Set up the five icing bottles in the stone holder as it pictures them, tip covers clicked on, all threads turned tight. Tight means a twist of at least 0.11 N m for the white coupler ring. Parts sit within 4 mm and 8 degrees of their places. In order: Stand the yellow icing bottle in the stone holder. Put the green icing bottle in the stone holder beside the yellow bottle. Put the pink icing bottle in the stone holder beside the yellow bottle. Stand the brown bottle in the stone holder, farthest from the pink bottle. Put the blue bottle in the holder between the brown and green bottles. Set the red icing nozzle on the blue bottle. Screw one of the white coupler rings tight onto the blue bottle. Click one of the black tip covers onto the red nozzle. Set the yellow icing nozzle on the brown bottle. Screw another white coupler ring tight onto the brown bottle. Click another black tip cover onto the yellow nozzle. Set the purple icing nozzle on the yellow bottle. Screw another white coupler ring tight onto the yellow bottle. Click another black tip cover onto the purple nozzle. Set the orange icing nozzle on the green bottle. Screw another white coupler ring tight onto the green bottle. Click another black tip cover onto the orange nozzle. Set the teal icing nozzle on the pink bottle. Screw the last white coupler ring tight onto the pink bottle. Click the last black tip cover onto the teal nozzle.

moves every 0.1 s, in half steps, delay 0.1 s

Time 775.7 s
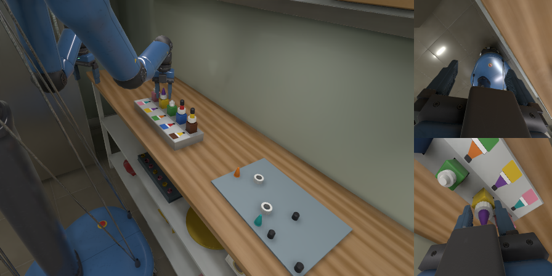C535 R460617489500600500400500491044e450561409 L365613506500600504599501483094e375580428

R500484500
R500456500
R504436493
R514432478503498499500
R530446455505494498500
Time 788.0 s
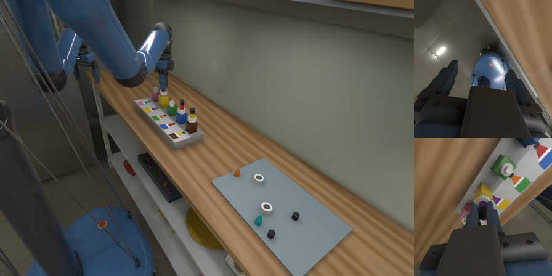C535 R460605489500600500490500400017e450560411 L365613506500600504599501483094e375580428

hold
hold
hold
hold
R500510500
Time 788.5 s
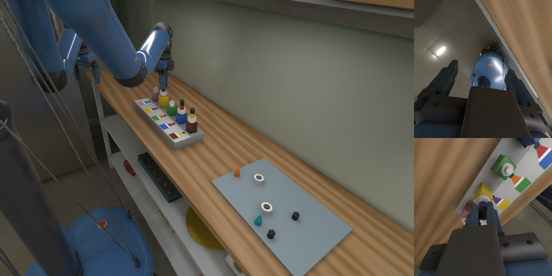C535 R460605489500600500490500400017e450560411 L365613506500600504599501483094e375580428

R500522500
R501522498
R500512500
R500504500
hold
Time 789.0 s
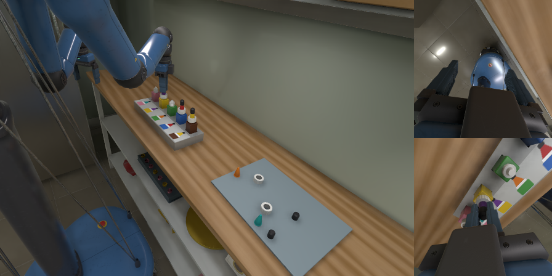C535 R460609489500600500490500400017e450561410 L365613506500600504599501483094e375580428

R499500497
hold
hold
R500500500
R500500500500500500522
R500500500
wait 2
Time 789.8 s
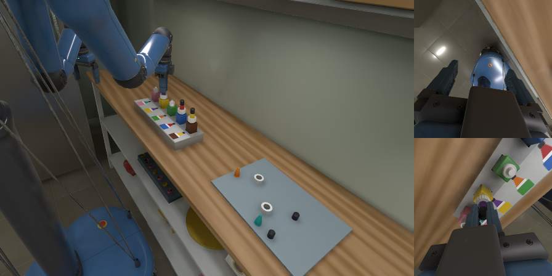C535 R460609489500600500490500400017e450561410 L365613506500600504599501483094e375580428

hold
hold
R500484500
R500456500503500499500
R510442489505498498500
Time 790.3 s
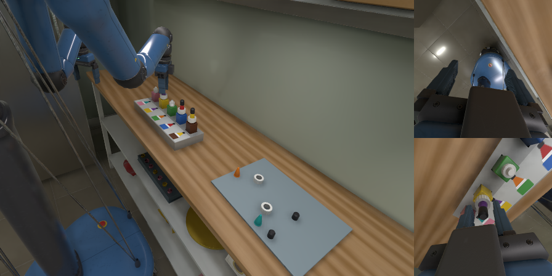C535 R460608488500600500490500400039e450561410 L365613506500600504599501483094e375580428

R528448467507494499500
R547466443508490497500
R563484427512486495500
R571498419512484495500
R573502416508486493500
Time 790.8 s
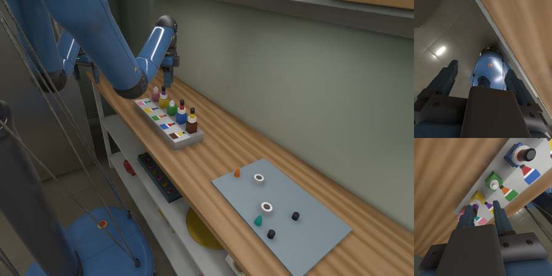C535 R470597478502600509498509400039e452567400 L365613506500600504599501483094e375580428

R572504418506486492500
R570504417505486491500
R570504417503486490500
R570504417500486491500
R571506415497486492500
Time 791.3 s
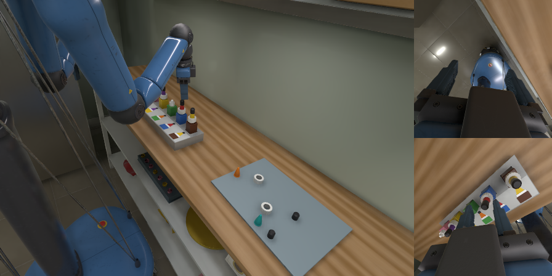C535 R490597455507598516513515402039e455575381 L365613506500600504599501483094e375580428

R571508415495486493500
R571514415494486495500
R568520416491486495500
R565528417488486498500
R565536419487486503500
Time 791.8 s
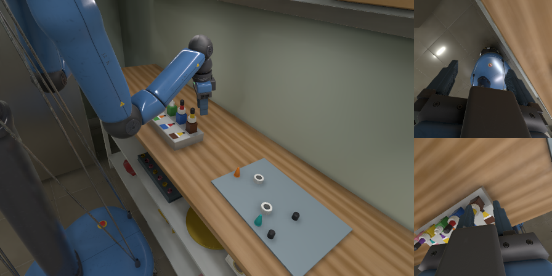C535 R509601431511599513527510404039e456578369 L365613506500600504599501483094e375580428

R562542419487486504500
R562544419487486507500
R561546421489486508500
R561544421489486508500
R563544422492484507500
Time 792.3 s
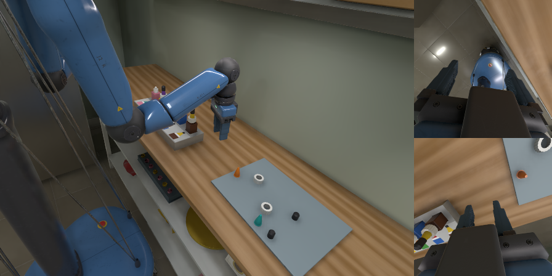C535 R526612409504600504540502408039e460578365 L365613506500600504599501483094e375580428

R562546424495484504500
R552546434497488501500
R537542454498490499500
R523530473
R510512489501498498500
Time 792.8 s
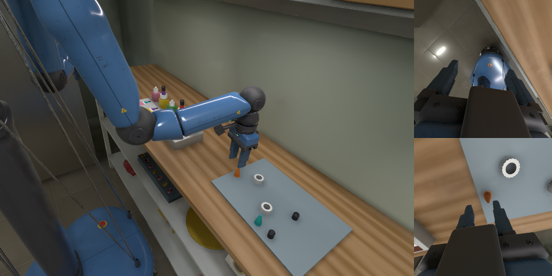C535 R541625390499600500551500414039e467577363 L365613506500600504599501483094e375580428

R503502499
hold
hold
hold
R500514500
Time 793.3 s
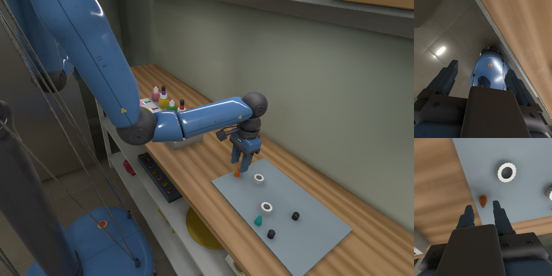C535 R542626389500600500552500415039e467577362 L365613506500600504599501483094e375580428

R499528502
R499536502
R500536500
R500528500
R500518500
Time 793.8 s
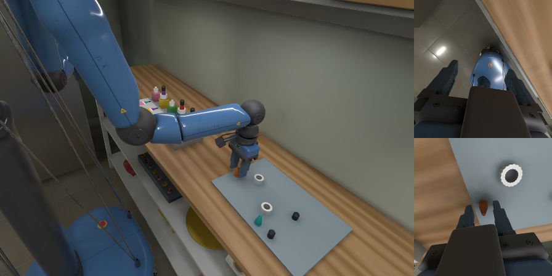C535 R542634389500600500552500415039e467577362 L365613506500600504599501483094e375580428

R500508500
hold
hold
R500500500500500500476
hold
hold
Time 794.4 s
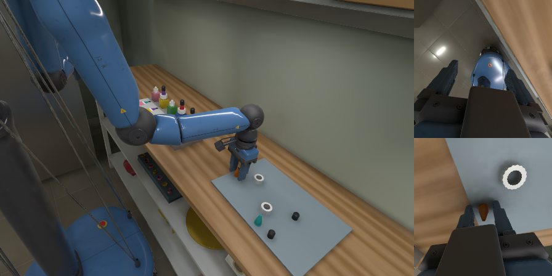C535 R542636389500600500552500415039e467577362 L365613506500600504599501483094e375580428

hold
hold
hold
R496496503500498500500
R484484519500494500495
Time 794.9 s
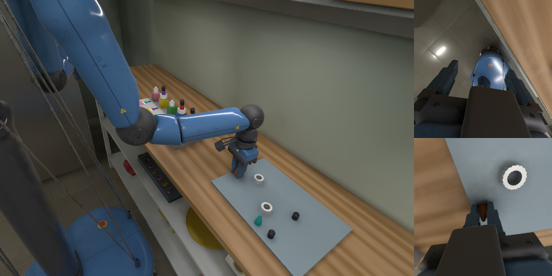C535 R542636389500600500552500415018e467577362 L365613506500600504599501483094e375580428

R467468537500490500500
R454454555500488500500
R446446565500484500500
R442444569501482498500
R444442570505482496500
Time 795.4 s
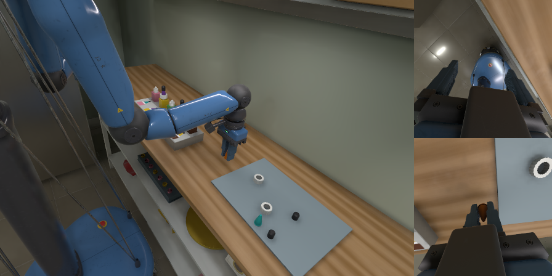C535 R531625403501600500562499422018e462578364 L365613506500600504599501483094e375580428

R445442571505482494500
R445444571508484493500
R445444573509484491500
R445442573509482491500
R445442573511482492500
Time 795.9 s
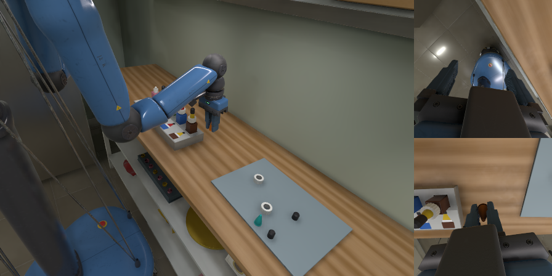C535 R516609422509599507574498433018e456578367 L365613506500600504599501483094e375580428

R443446572510482494500
R440460577508482497500
R436478580504482500500
R434490581501482503500
R431498581500484504500
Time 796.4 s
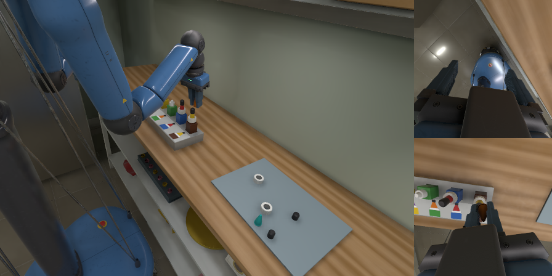C535 R499598443510598515584499446018e455577373 L365613506500600504599501483094e375580428

R431500581498482504500
R432502580495482504500
R434510576493484505500
R439522570490484506500
R449534555486484506500
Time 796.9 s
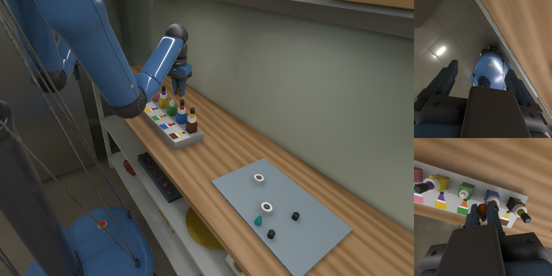C535 R480600465504599511592500460018e454573387 L365613506500600504599501483094e375580428

R462540539484488505500
R478534525489492503500
R490520511494496503500
R497508501
R500502500
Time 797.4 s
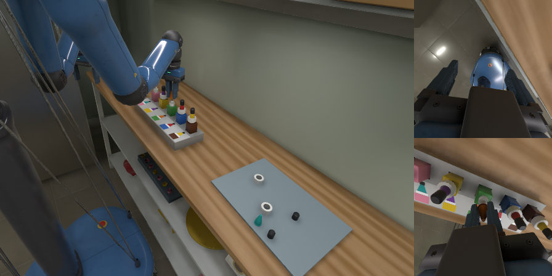C535 R472608473500600500595500468018e453568398 L365613506500600504599501483094e375580428

hold
hold
R500506500
R501514498
R501518498
